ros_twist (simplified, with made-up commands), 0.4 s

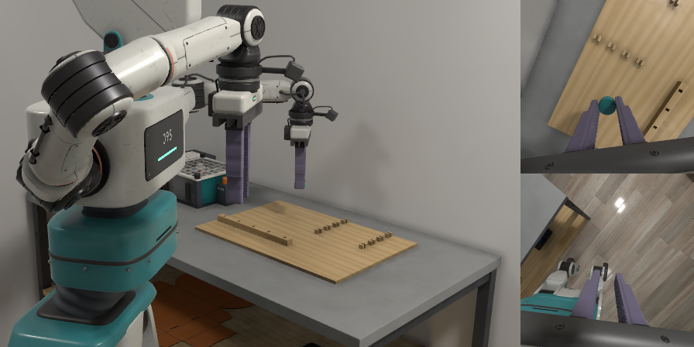R 330 -174 1189, 0 0 -100, 0 -100 0, 26. L 302 629 972, 1 0 -100, 9 -100 0, 29. Base. Camera 589 -1196 1521, -21 94 -27, 98 22 2

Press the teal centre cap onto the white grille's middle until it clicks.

right_twist: {linear: {x: 0.000, y: 0.000, z: 0.000}, angular: {x: 0.00, y: 0.00, z: 0.00}}
right_gripper: {position: 0.026}
left_twist: {linear: {x: -0.251, y: 0.131, z: 0.021}, angular: {x: -0.01, y: -0.01, z: 0.57}}
left_gripper: {position: 0.001}
cmd_vel: {linear: {x: 0.000, y: 0.000}, angular: {z: 0.000}}
